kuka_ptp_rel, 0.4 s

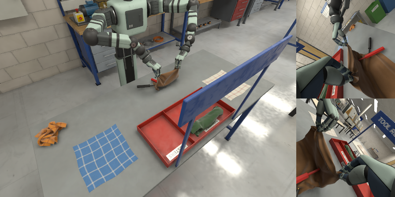R joints 91 40 76 113 41 35 -54, 520 -76 150, 12 9 -99, 91 40 14, 0, tips 12 34 104, 18 43 106, 4 43 106, -11 38 102. L joints 100 44 60 98 20 -14 -99, 517 103 146, 5 -15 -99, -35 92 -16, 0, tips 13 -31 105, 18 -42 105, 6 -41 106, -10 -38 102. Torso joints 837. Base. Camera 1162 -584 770, -58 39 -72, 57 82 -1

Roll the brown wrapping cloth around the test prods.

R: PTP_REL {A1 -2.42, A2 -3.40, A3 -1.49, A4 -5.25, A5 -1.45, A6 1.92, A7 1.22}
R: SET_middle({middle_x -0.1, middle_y -1.0, middle_z -0.3})
L: PTP_REL {A1 -3.21, A2 -2.79, A3 -0.89, A4 -4.85, A5 -2.12, A6 0.44, A7 -0.22}
